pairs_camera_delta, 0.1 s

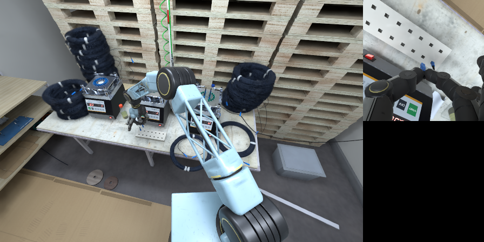R -305 14 1120, 0 65 76, -94 25 -21, 0, tips 0 -11 175, 30 98 176, 0 11 177, -30 102 174. Base. Head -2 50. Camera 989, 0 -65 -76

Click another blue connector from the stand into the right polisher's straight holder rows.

position x=+4 y=-2 z=-3 grip=+1 thumb thumb_x=+0 thumb_y=+11 thumb_z=-4 index index_x=+0 index_y=+0 index_z=+0 middle middle_x=+0 middle_y=-16 middle_z=-7 ring ring_x=+0 ring_y=+6 ring_z=-4 | base forward=+0 left=+0 turn_left=+0.0
